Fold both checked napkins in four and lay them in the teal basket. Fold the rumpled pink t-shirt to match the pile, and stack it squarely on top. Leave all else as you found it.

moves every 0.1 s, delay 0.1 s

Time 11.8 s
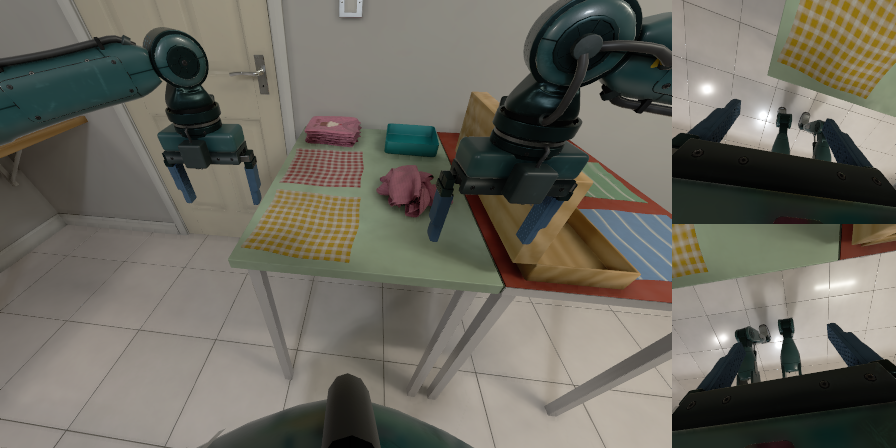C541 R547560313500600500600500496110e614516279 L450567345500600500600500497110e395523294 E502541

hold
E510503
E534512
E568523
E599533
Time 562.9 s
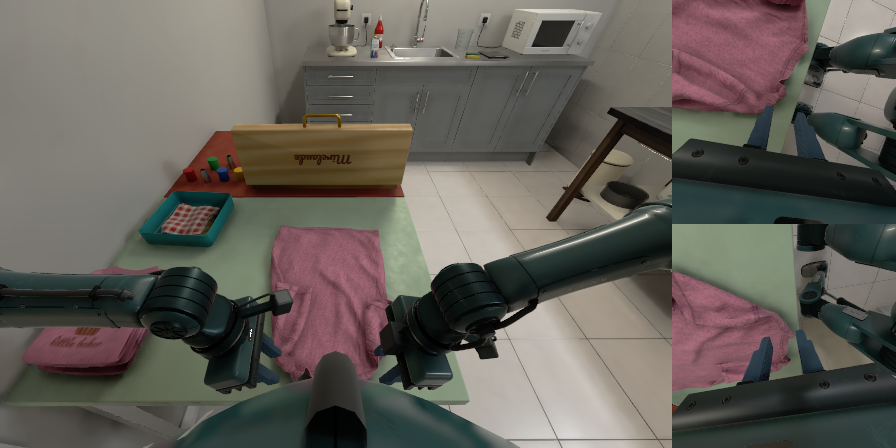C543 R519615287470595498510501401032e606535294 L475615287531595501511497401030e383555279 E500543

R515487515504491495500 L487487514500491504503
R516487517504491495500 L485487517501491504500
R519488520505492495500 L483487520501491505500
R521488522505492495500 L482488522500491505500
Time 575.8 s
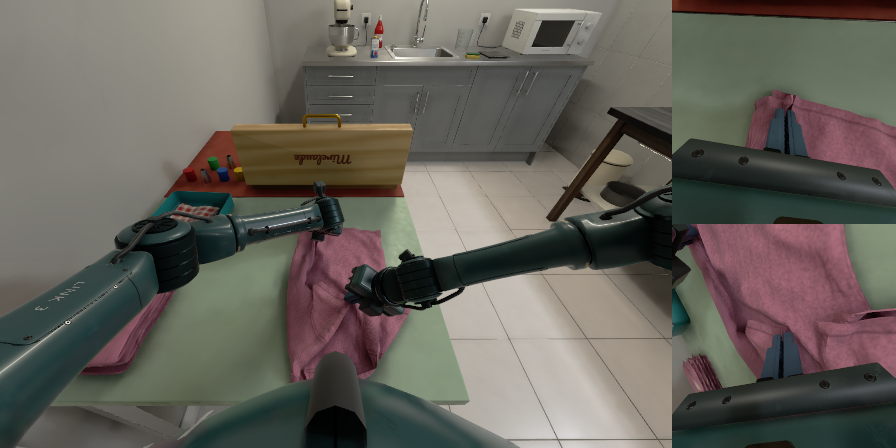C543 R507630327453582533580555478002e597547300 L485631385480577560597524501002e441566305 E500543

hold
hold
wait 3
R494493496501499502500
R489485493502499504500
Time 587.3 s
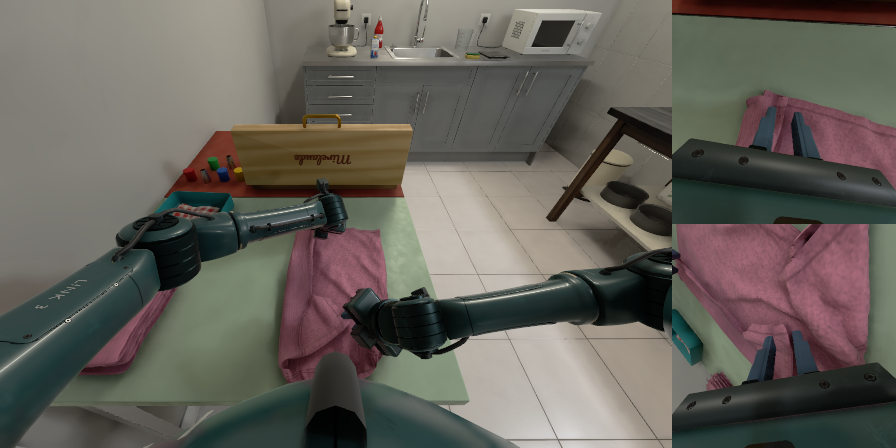C543 R507628313462582542565556448024e601565292 L487628385480578560597524501022e442564306 E500543

R505487499 L502490497
R505486498 L502488496500500500504
R506485499 L501487495
R507485500 L500486495500500500504
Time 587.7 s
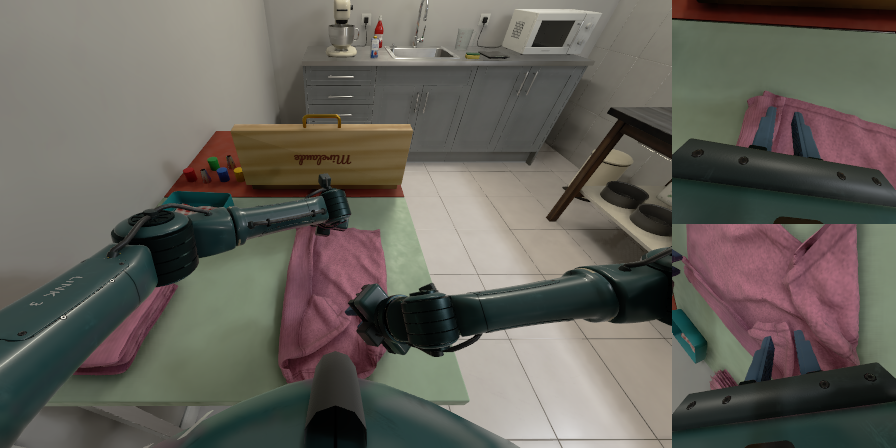C543 R509623312462583542565556448028e604562291 L488624383480578560597524501023e441563306 E500543

R508487501500497496500 L499487494498501499500e490490502
R509488503500494493503 L498487493496502497500
R510488506500493491500 L494487493496503496500
R511488509500494491500 L492488492496503496500
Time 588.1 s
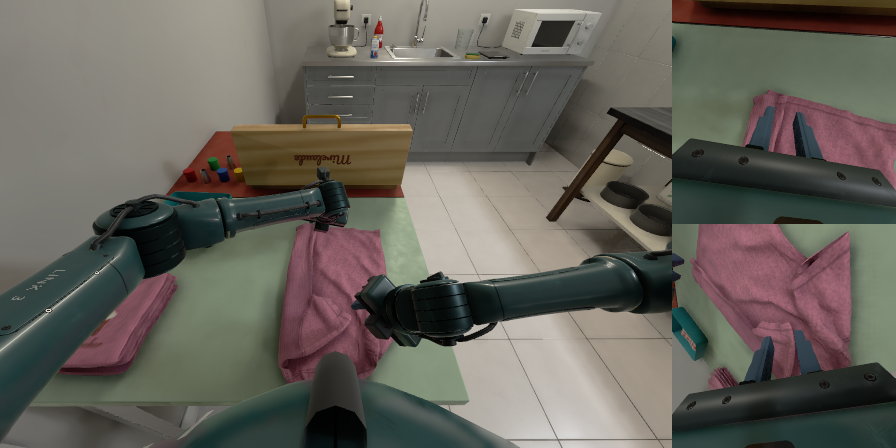C543 R512617313465584541570553451031e606557291 L488619381483580558597522499027e436559307 E500543

R513489512501494491500 L488488490495502497503
R515489515501493491500 L486487488495502497500
R516489518500493491500 L484486488495503496500
R517489521500493491500 L481486487495503496500
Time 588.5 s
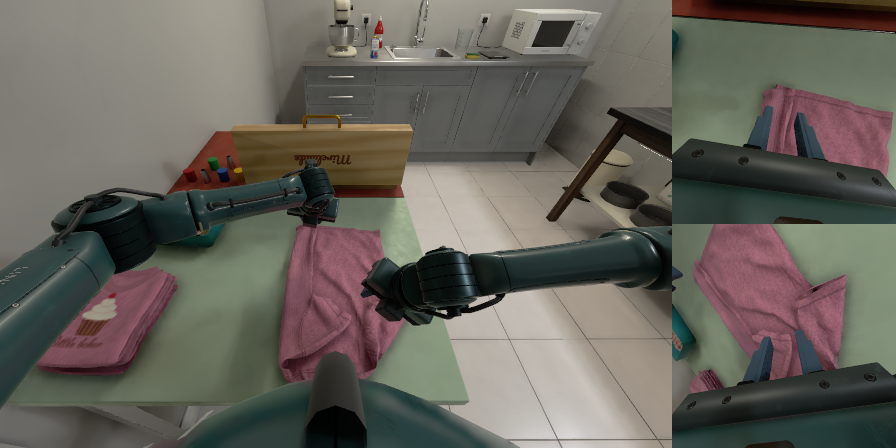C543 R518613318472588539580543459031e607549292 L483613376489584553598517494030e427557306 E500543

R519489524500493491500 L478487486495502496500
R520490525501493491500e503481499 L477487485495502497500
R521490527501493491500 L475486484495503497500e468490489
R522490529500493491500 L473486482495503496503
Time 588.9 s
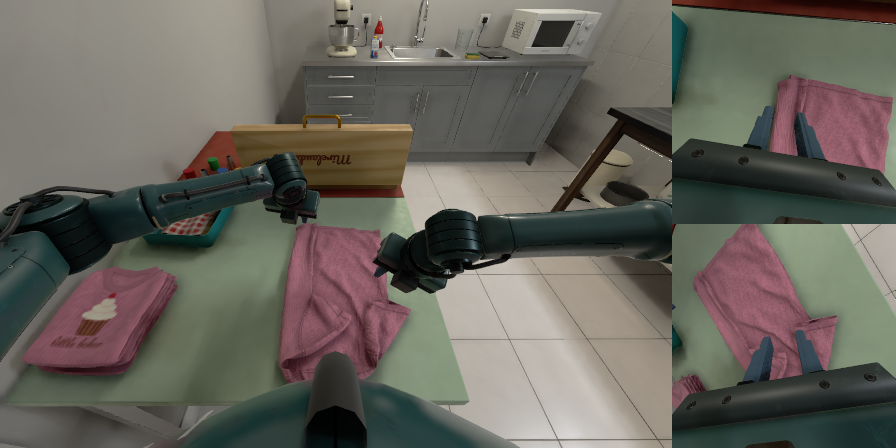C543 R526608328480591537589532468031e609541292 L475607370496588547599511489030e414554303 E500543

R523490531500494491500 L471486482495502496500
R523491530501494491500 L472488482496502497500
R515494520 L482492489497502498500
R506498507500499498500 L494497496
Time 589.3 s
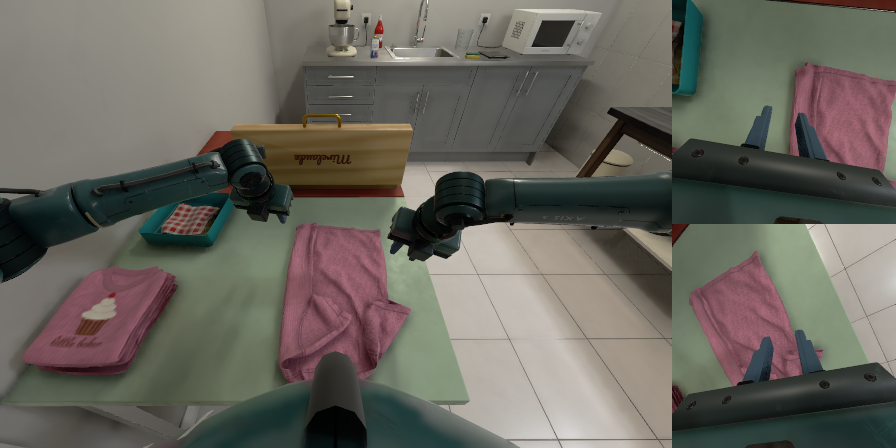C543 R535603340489593536595520477031e609535291 L463601363502591542599505485033e400551296 E500543

hold
hold
hold
hold
L500500500
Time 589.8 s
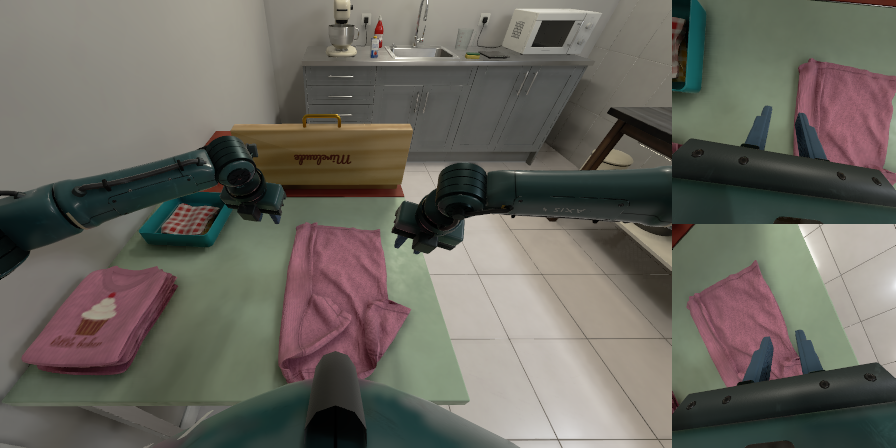C543 R537603342490593536596519478031e609535291 L461600362503591540599503484033e398550295 E500543

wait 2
R498505508501498499500 L506500486500499500500
R496510515502497497500 L513500472500498499500
R496512518502497497500 L517501467
R496512517503497497500 L517502468499499498500e499501499
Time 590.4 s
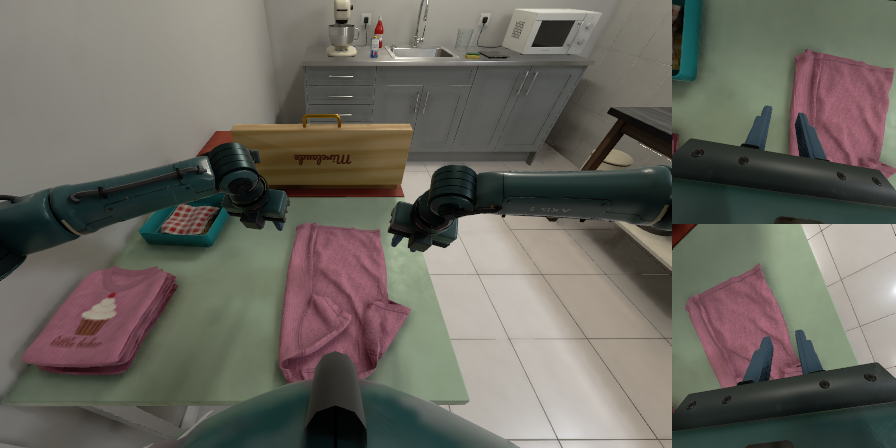C543 R535605346491592537597517481031e607536293 L465600354503591541599503486033e397551294 E500543

R496512517503497497500 L518502469499499498500
R496512517503497497500 L517501471
R497511518502497497500 L518502473499499499500
R496511518503496497500 L519503475499498498500
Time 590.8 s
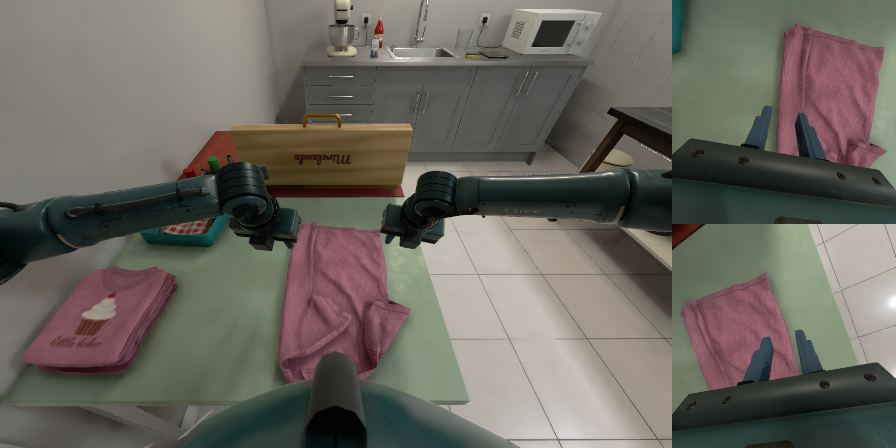C543 R534610354494591541598513486031e602538297 L472601342505592540599501487033e398552294 E500543

R496511518503497497500 L519503478
R496512517502497497500 L519503480499499499500
R496511517502497497500 L519503483499499499500
R497511517503497496500 L520503486499499498500
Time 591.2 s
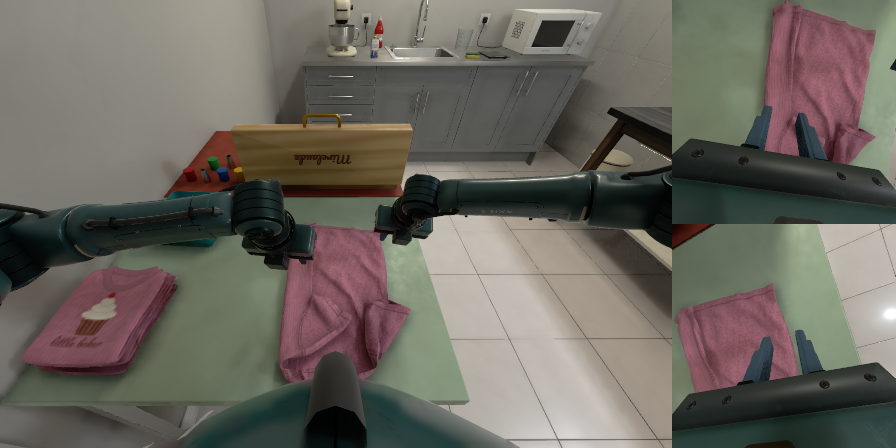C543 R532615361496590543599509491031e597541300 L480602332506592539599499489033e402554297 E500543

R497512517503497497500 L520504488e516502508
R496512518503497497500 L521505490500499499500
R496511518503497497500 L521506491
R496512517502496497500 L521508491500500499500
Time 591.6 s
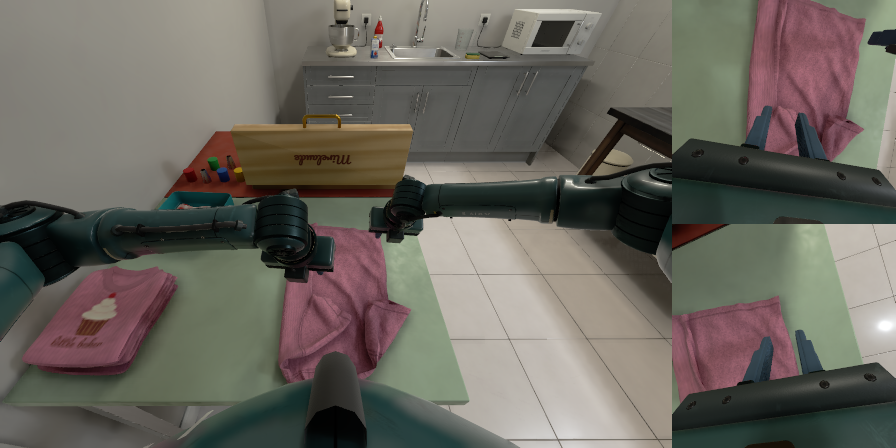C543 R530620369498588547600504496031e591544303 L489604327507592539600497491033e409556300 E500543

R496512517502497497500 L521509492500500499500
R497510516502497497500 L522510493500500499500
R498506510502498498500 L522511493500499498500
L523512493
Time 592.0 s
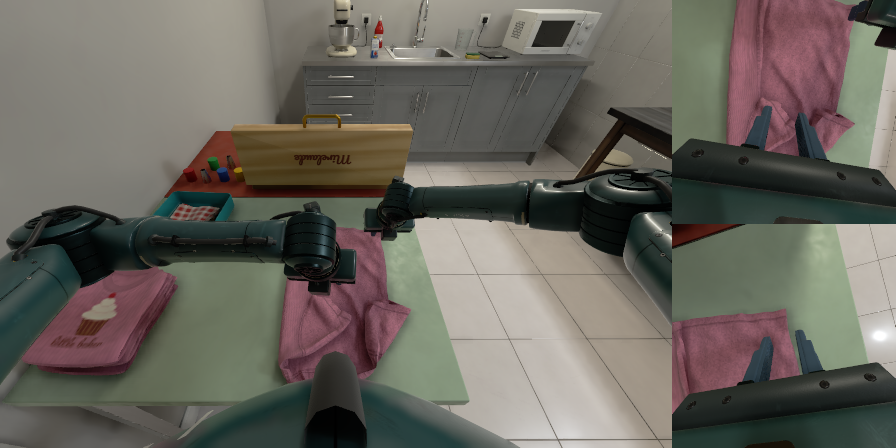C543 R529625376500587549600500501031e585547306 L498608324508592539599496491033e417560303 E500543

L523513494501500499500
R500500500 L524514495501500499500
L524515496e522506503
L524515497500500499500e522507502
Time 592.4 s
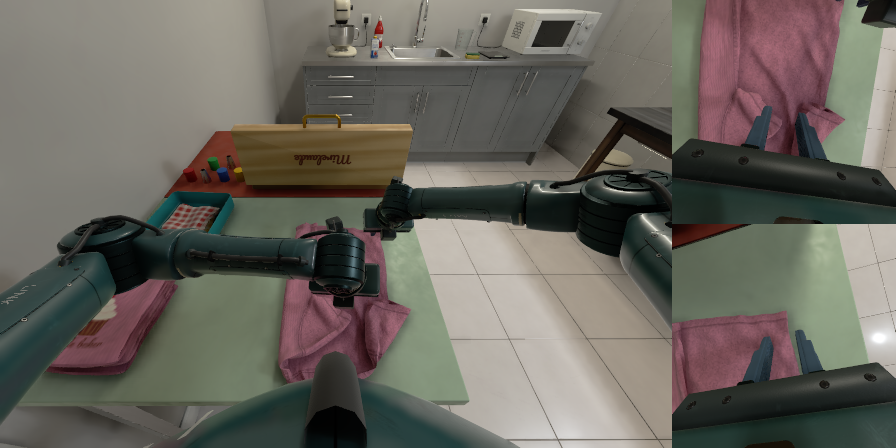C543 R529625376500587550600500501031e584547306 L508614322509591540599494492033e426565304 E500543

L524515498500500499500e522509500
L523515498
L515510499
L505504500500500499500
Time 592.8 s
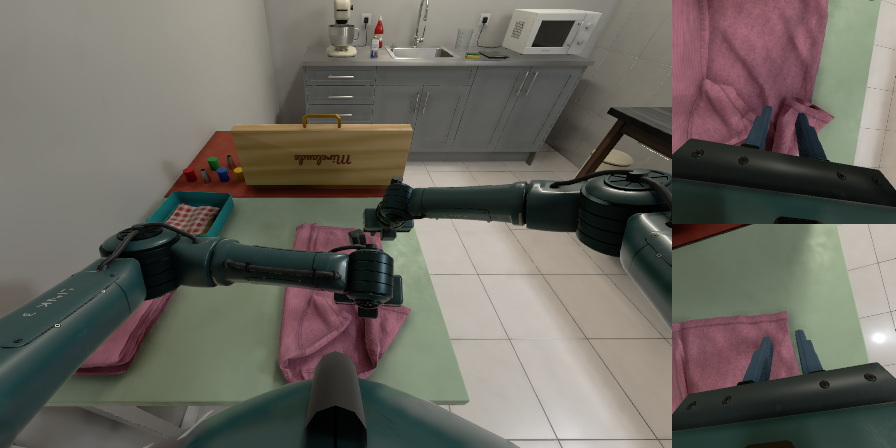C543 R529625376500587550600500501031e584547306 L517620321509591540599493492033e436568304 E500543

hold
hold
hold
hold
R500503501 L500504500500500500503
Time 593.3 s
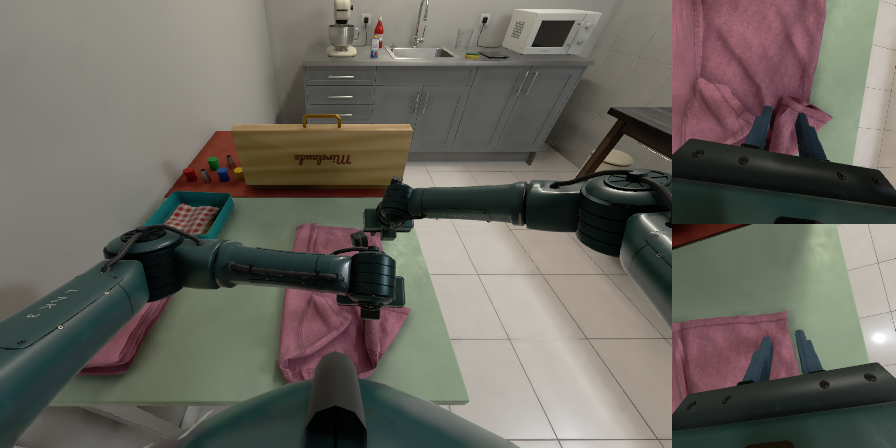C543 R529625376500587550600500501031e584547306 L518621321510591540599492492033e437569304 E500543

R500507503 L500509501
R499509504 L500511501
R499509504 L500511501
R499508503 L500511500
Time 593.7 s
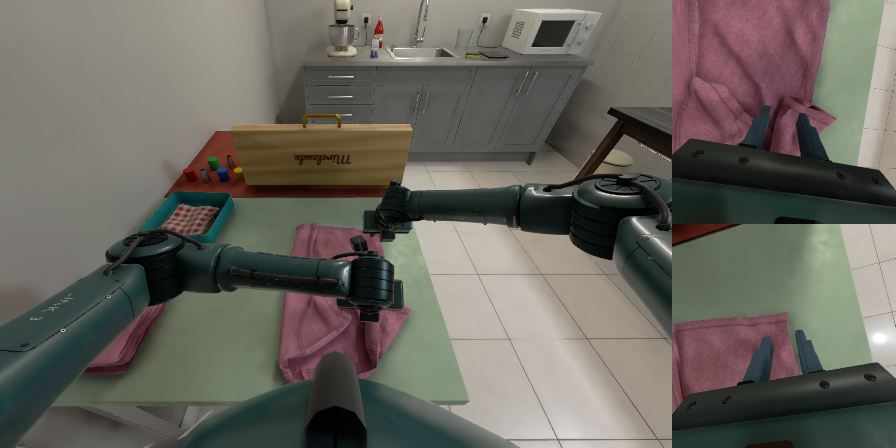C543 R528627377500587550600500501031e583549306 L518624321510591540599492492036e437570303 E500543

R500508503 L500511500
R500508503 L501511500
R499509503 L501511501
R499509503 L500511501
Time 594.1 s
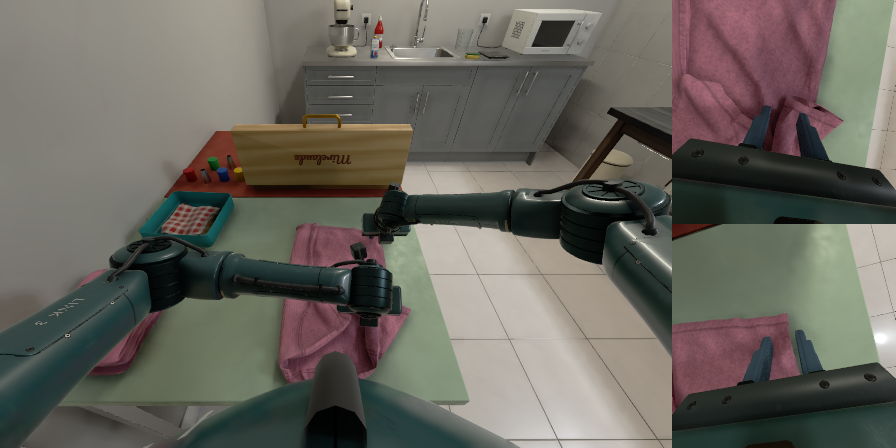C543 R528631379500587550600500501031e581551306 L518629321510591540599492492036e437572302 E500543

R499508503 L500510501
R500504503 L500507500
hold
R501501500
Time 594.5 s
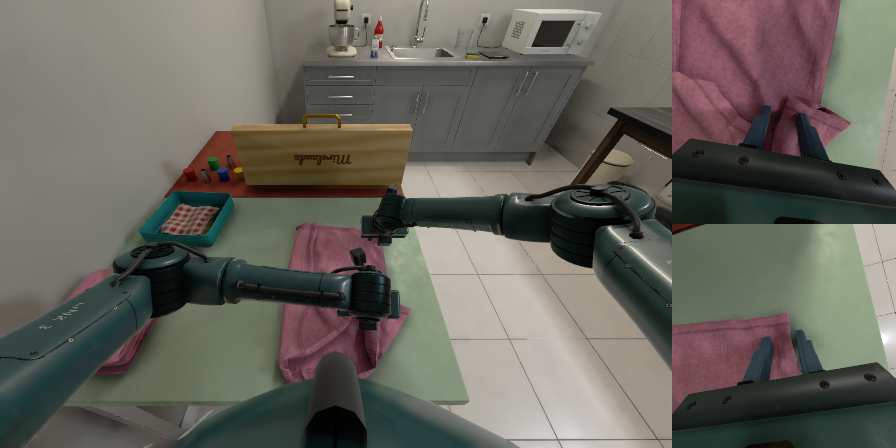C543 R528633380499586550600500501031e579553307 L518632322510591540599492492036e437574301 E500543

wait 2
R499501500500500500495 L500499501500500500495
L501499501
R498501500
R498501500499500500495 L502500500500500500495
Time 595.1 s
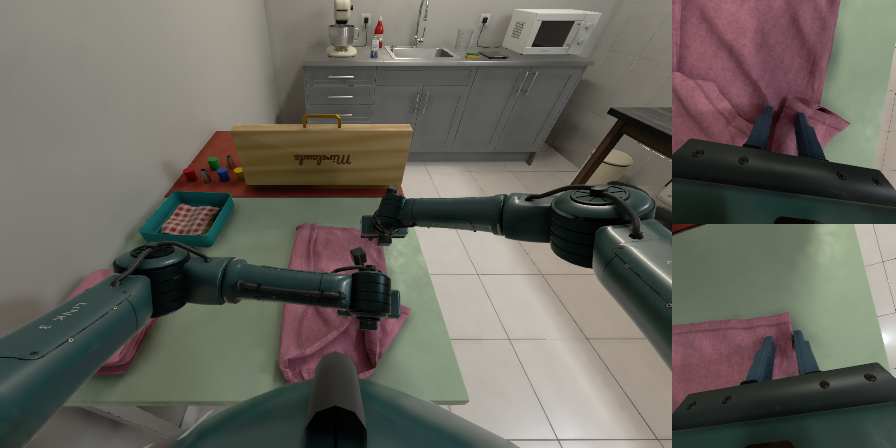C543 R528633380499586550600500501026e579553307 L518632322510591540599492492031e437574301 E500543

R498501500
R498501500500500499495 L501500500500500500495
L501500500
R498500500500500500495 L502500500500500500495
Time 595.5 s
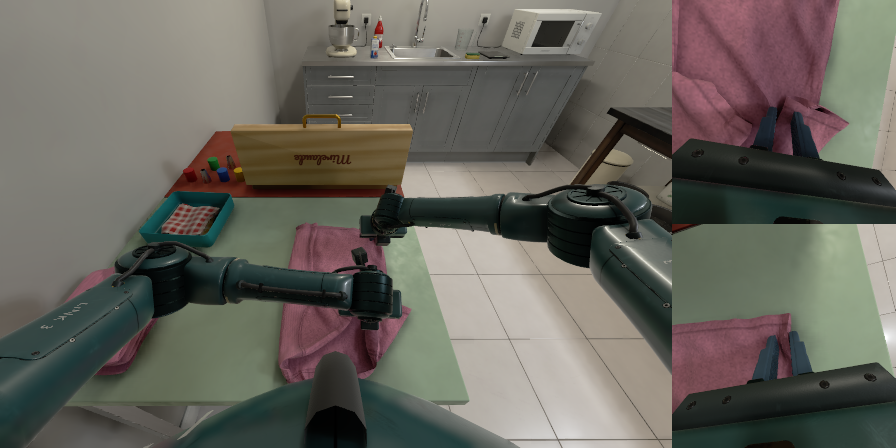C543 R527633380500587550600500501016e578553307 L519632322510591540599492492021e438574301 E500543

R498500500 L502499500
R498500500500500500497 L501499500500500500495
R498499500 L501499500e501496502
R499499501500500500497 L501499500500500500497
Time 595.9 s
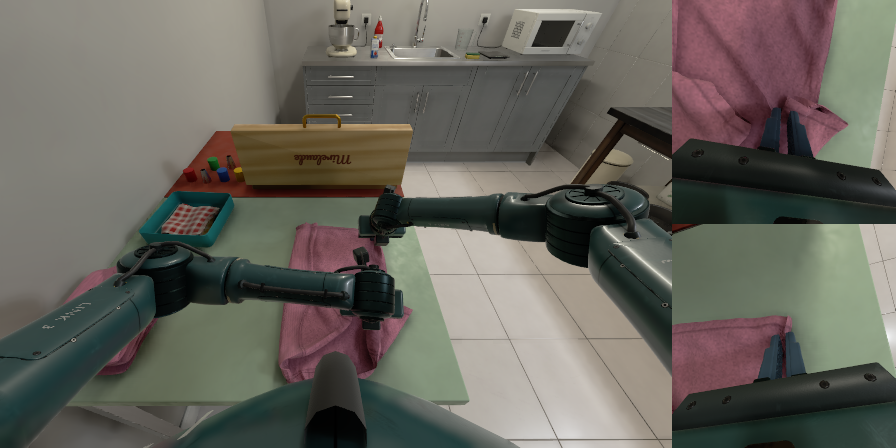C543 R526633380500587550600500501007e578553307 L519632322510591540599492492011e438574301 E500543

L501499500
L500499500500500500497
L500499500
hold
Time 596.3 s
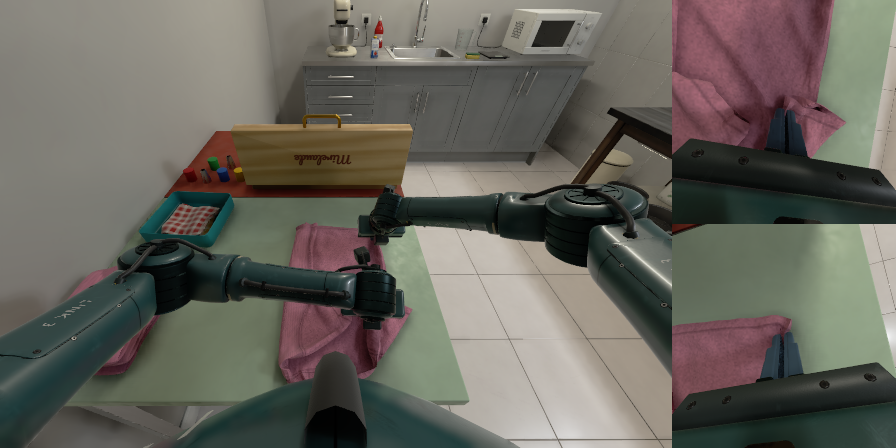C543 R526633380500587550600500501003e578553307 L520631322510591540599492492002e439573302 E500543

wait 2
R499498500500500499500 L500492496499499498505
R498495500 L500485493498498496500
R496493500501500498500 L499481492497498495500
R496493500501500498500 L499482492497498495500
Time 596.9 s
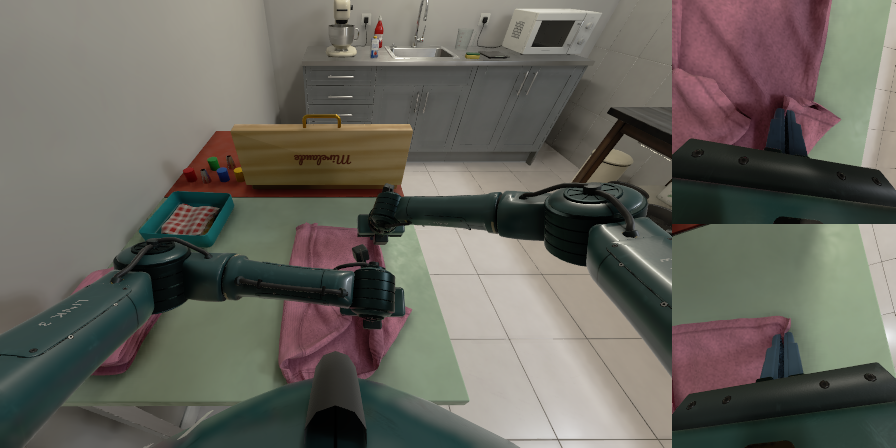C543 R525632380500587550600499501003e577552307 L520628320512591539599490493002e437573302 E500543

R495493500501500498500 L499484492497497495500
R494492500500500498500 L499485493498497495500
R492492500500500497500 L498487493497498495500
R491492500501500497500 L497489494497498495500
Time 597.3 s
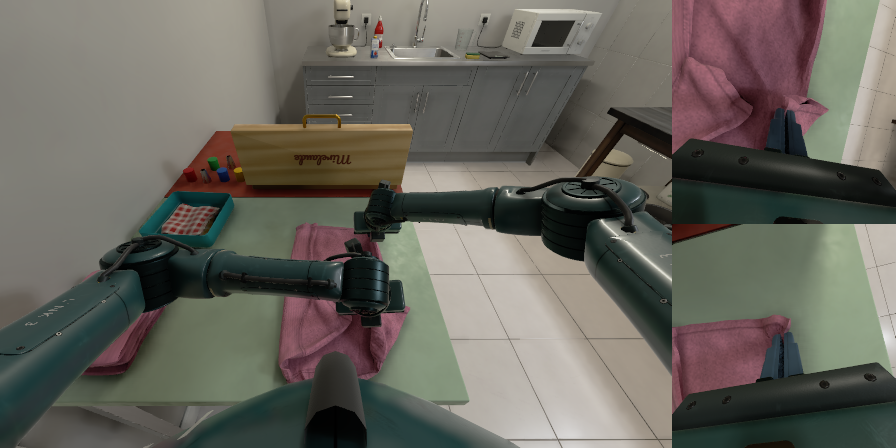C543 R523629380503586551600496501003e576551308 L519621317518592536598482497002e434572302 E500543

R490492500501500497500 L497492496497498495500
R488492500501500497500 L497494497498498495500
R487494501501500496500 L495496497497496495500
R486495501501499496500 L492497498497494494500e486500497
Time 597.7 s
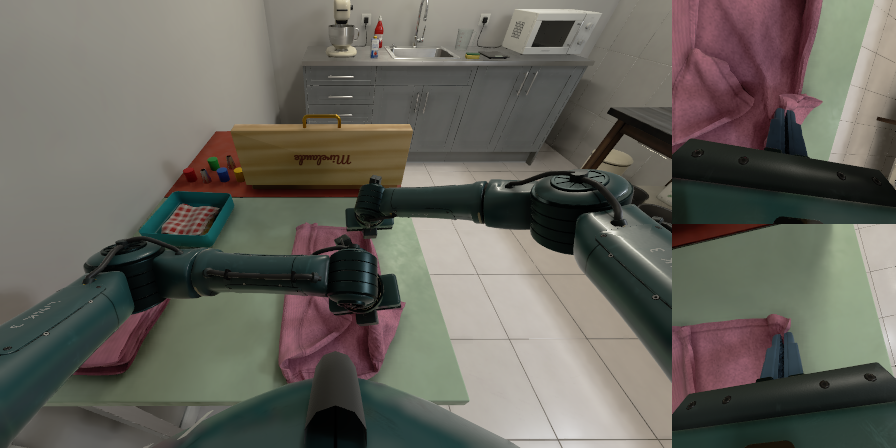C543 R519626380507585552600492501003e571549309 L518617315523592533597475501002e430573301 E500543

R486496500500499497500 L488497499497493494500e481501495
R486497500500500497500 L485498498498494494500e477503492
R485498500501500497500 L482498498498494493500
R484500500501500496500 L479498498498493493500
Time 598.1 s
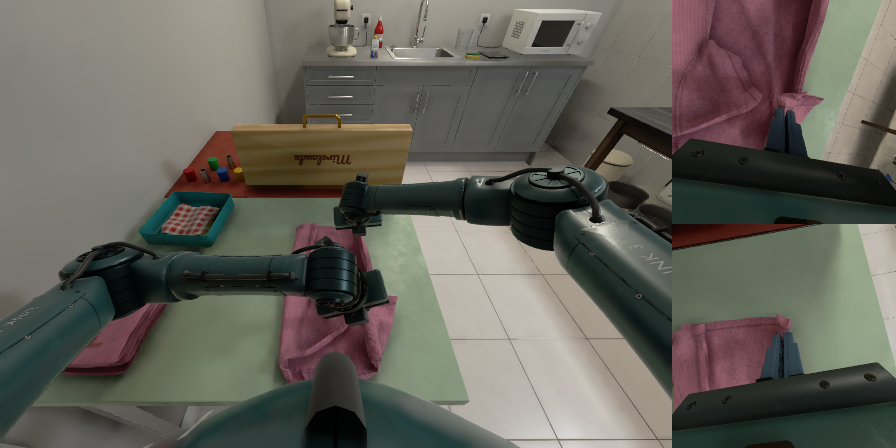C543 R513624380510584553599487501003e564549310 L513616314528591531594467511002e422573299 E500543

R485501500501500496500 L478498499497493494500
R486503500501500497500 L478499499497493494500
R488504500501500497500 L479500500498493494500
R488505500501500497500 L480501500498493494500
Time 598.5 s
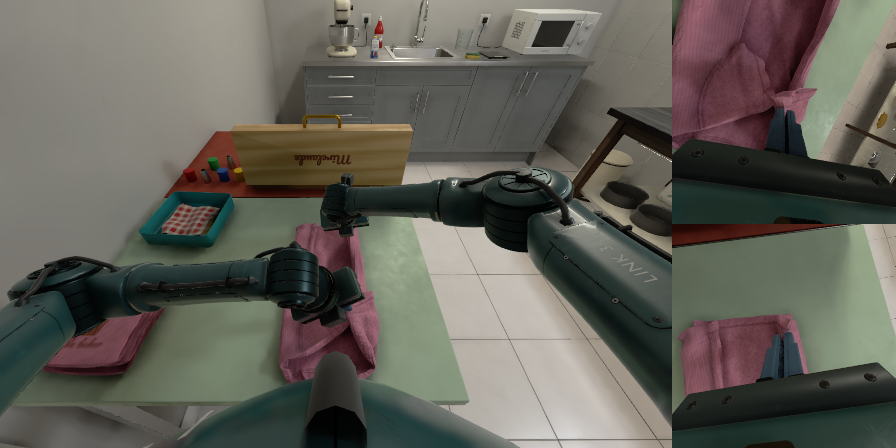C543 R507624380515583554598482501003e557550310 L504615313534589531588459521002e411575293 E500543

R489505500501500497500 L482501500498493494500
R491506500500500497500 L483504499499493495500
R492507500500500497500 L483507500500492496500
R493507500501499497500 L484510501499492496500e482501485
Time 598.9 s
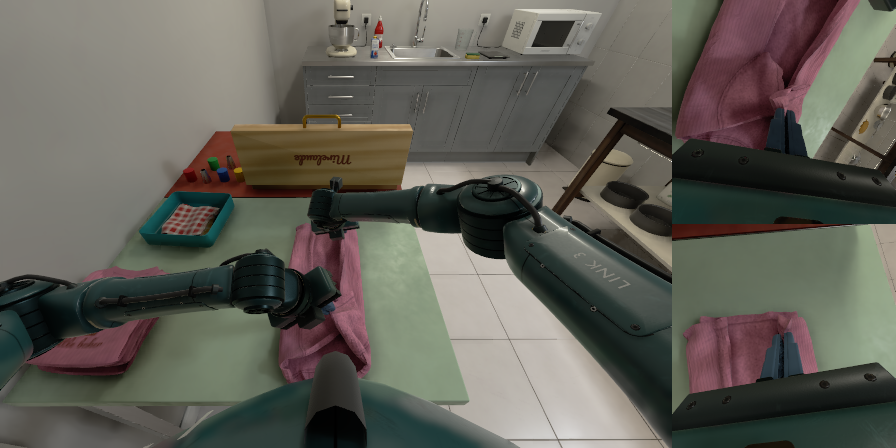C543 R502626380518582555597478501003e549552309 L496616313538586533582452531002e401576286 E500543

R495506500501499497500 L484513501499492496500e483501484
R496506500 L484515501500493496500e484502482
R497506500500500498500 L483517500500493496500e485503481
R497505500501500498500 L485517501499493496500
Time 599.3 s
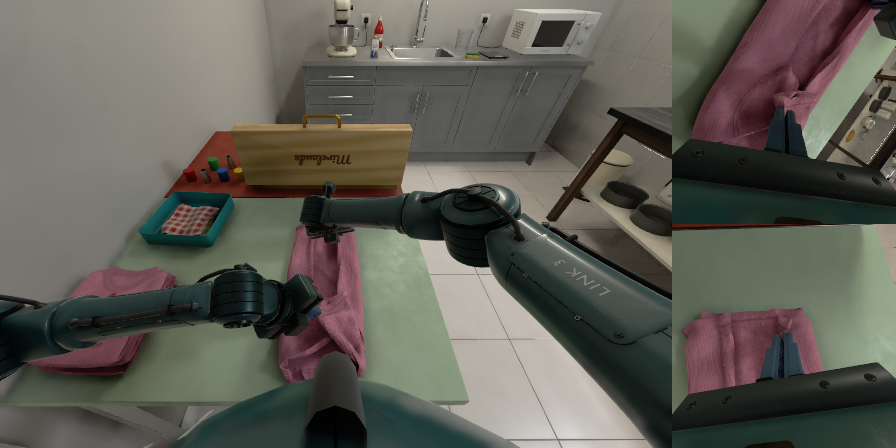C543 R500629380521580556597474501003e544555308 L490621314539584536575447541002e394577279 E500543

L490511501499495497500
R500501500 L496504501500498499500
hold
hold
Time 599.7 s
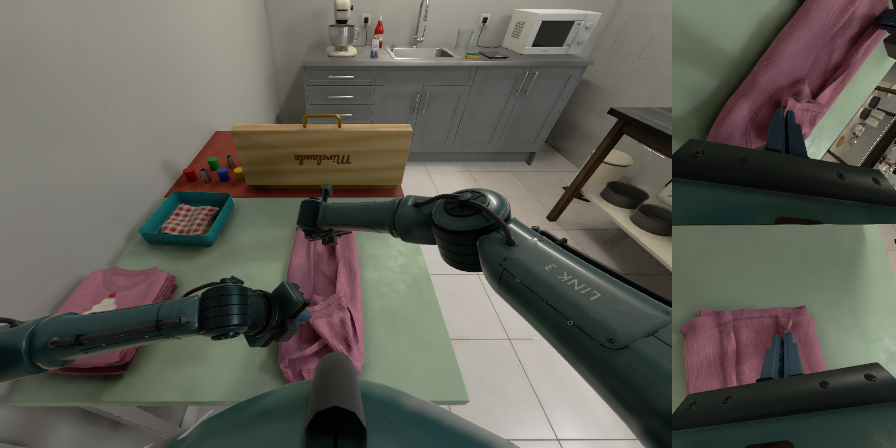C543 R499630380522579557596472501003e542556308 L485625314540583539570445546002e390577274 E500543

hold
hold
L499502500
R499500501 L498505500
L497506500
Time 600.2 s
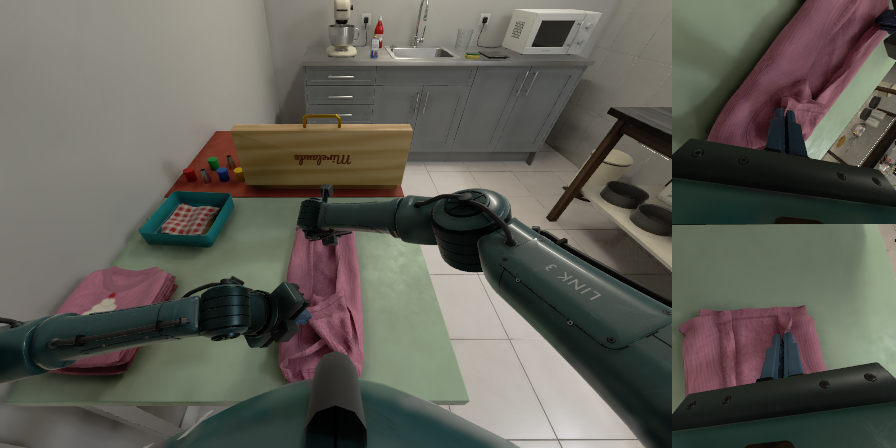C543 R499630380522579556596473501003e543556308 L485626314540583539570445546002e390577274 E500543

R498501500 L498505500
L498504500
R499500500500500500510 L498502500500500500510
R499500500500500500505 L498501500500500500507
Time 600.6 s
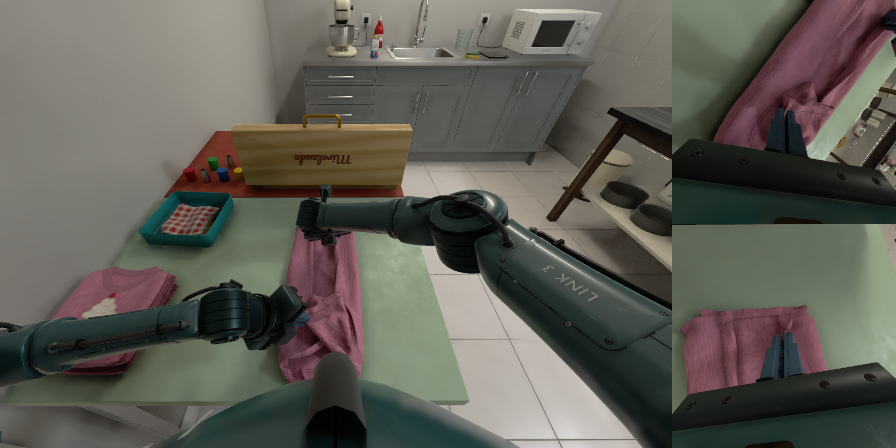C543 R499630380522579557596473501003e542556307 L484628314540583539570445546002e389578273 E500543

R498499500500500500505 L499500500500500500511
hold
R499498500500500500506 L499499500500500500511
R499498500
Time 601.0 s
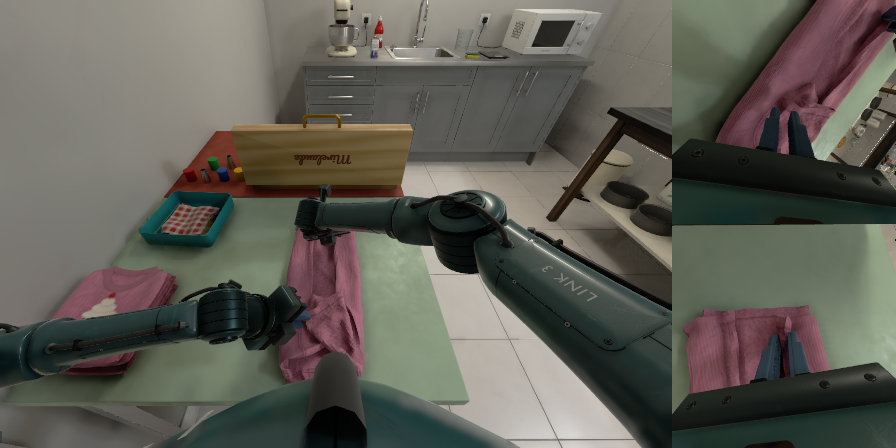C543 R498630380522580556596473501016e541556307 L484628314540583539570445546017e389578272 E500543

R498498500 L498498499
R497498500 L497498498
R496496500500500500504 L496497497500500500504
R495495499 L495496496
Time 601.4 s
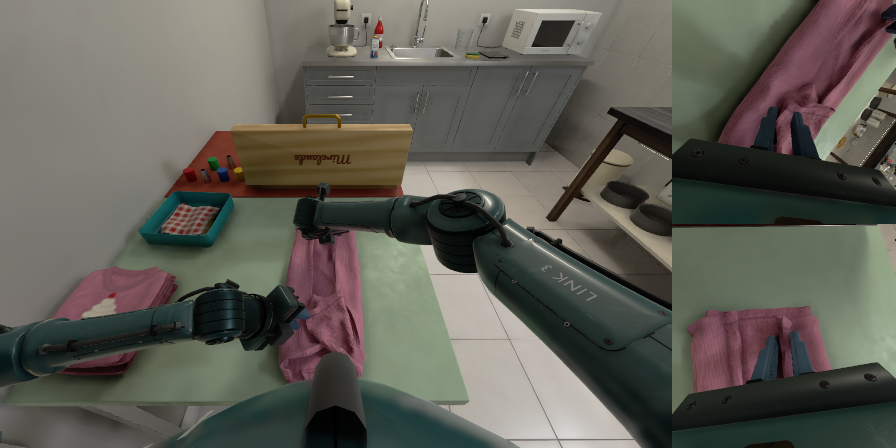C543 R497629380522580556596473501022e541556307 L483627313540583539570445546024e388577272 E500543

R496494499 L494495496
R497492499500500505500 L494493497
R499490499500500510503 L495491498500500500504
R501487498500500513500 L495488499
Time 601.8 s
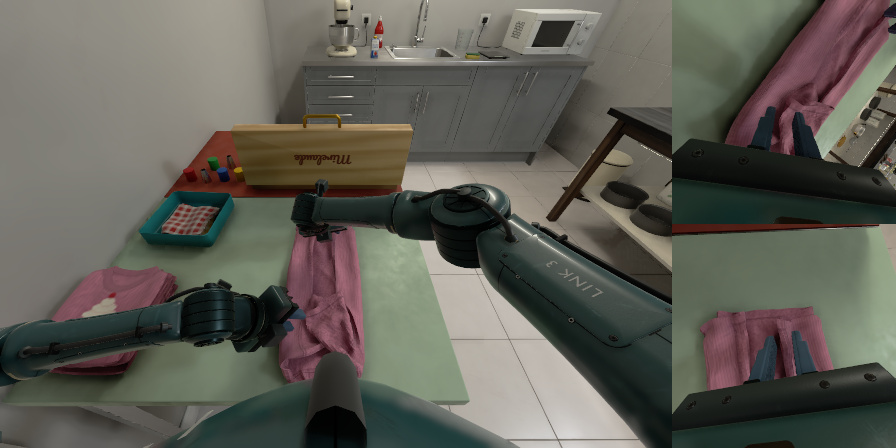C543 R496626379518581556597477501025e542554308 L480625312540583539570445546028e386575270 E500543

R500486497500500513500 L494486499
R500485496500500513500 L494486499
R499486495499501512500 L494487499500501501500
R501487495497504511500 L494488500501506503500
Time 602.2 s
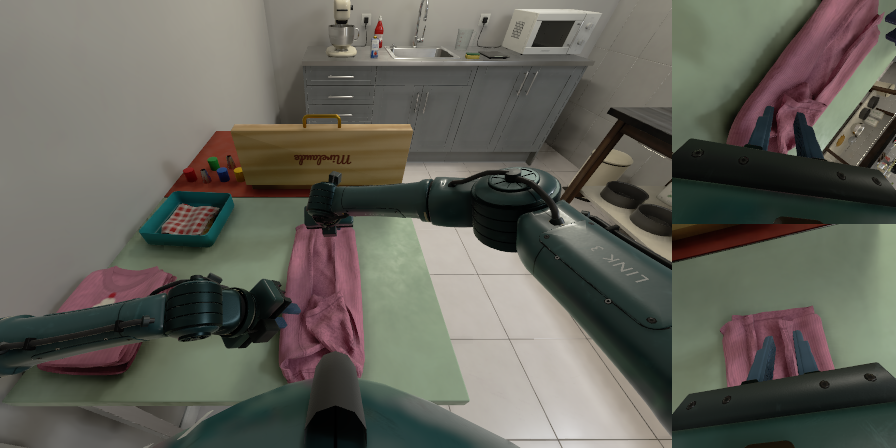C543 R496620378503583556600496501025e554549310 L478619311540583539570445546028e383572269 E500543

R502489493494507509503 L493489500502512504503
R504490490492508508500 L493491500502515505500
R506490488491508508500 L492491500502516506500
R509490486491509509500 L492491500502516506500e494482503
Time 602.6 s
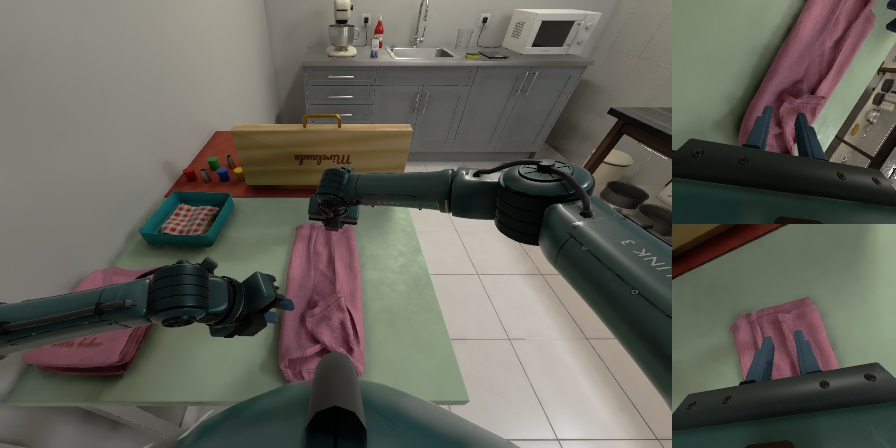C543 R497616374497588548599509491028e561547311 L475615311541585534580449532031e381567269 E500543

R511490483491509509500 L492491500502516506500
R512490480491508508500 L492491500502516506500
R514490479491508508503 L491491500502516506500
R516491477492508508500 L491491500502516506500
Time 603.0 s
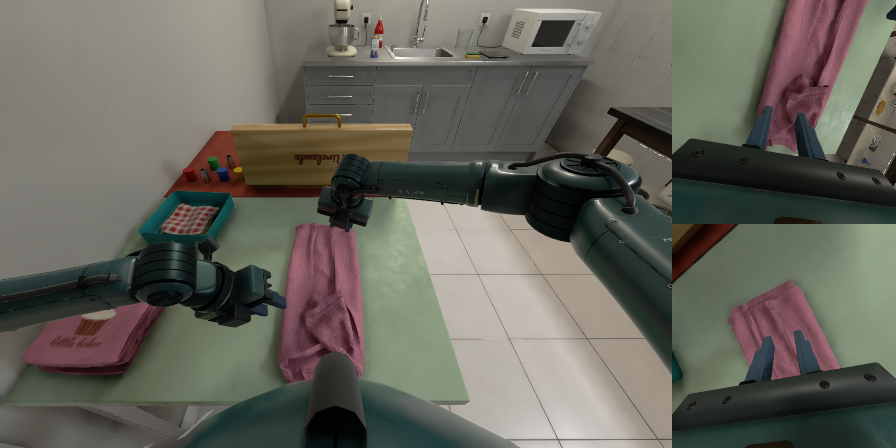C543 R502611367491592537596519477028e570545310 L471611311541587527589456510031e378560270 E500543

R518491475492509508500 L491492501502516506500
R520492473491509508500 L491492501503516505500
R521492471491508508500 L490493500503515505500
R522492469491508508500e537496484 L490493500502515506500
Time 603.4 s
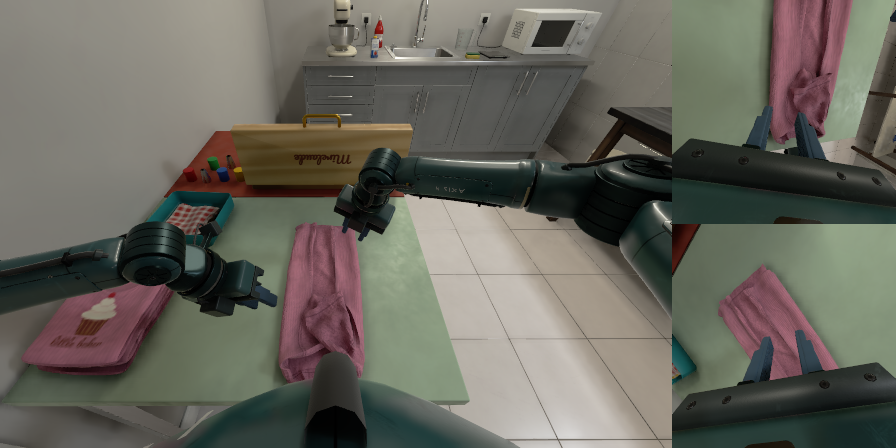C543 R510608356484595527589526462031e583544306 L467607311539589521592463487031e377555269 E500543

R524492467492508508503e538496481 L490493500502516506503
R525493466492508508500e538499478 L489494500502516506500
R527494464491508508500e538499475 L489495500502516506500
R528494462491509508500 L489495501502516506500
